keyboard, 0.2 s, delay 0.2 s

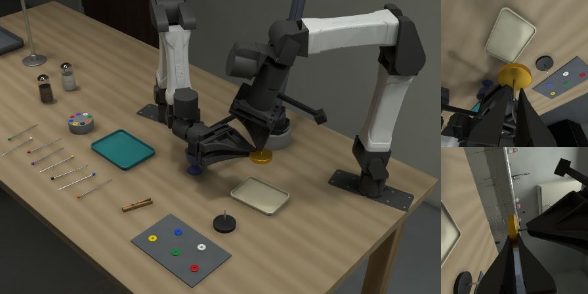R 79 753 1029, 70 -2 -71, 1 -100 4, 10. L 99 721 1011, -31 95 3, -30 -7 -95, 16. Camera 1687, 1 59 81, 100 -1 0

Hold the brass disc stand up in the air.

R> x10 L> a2 r10 z14
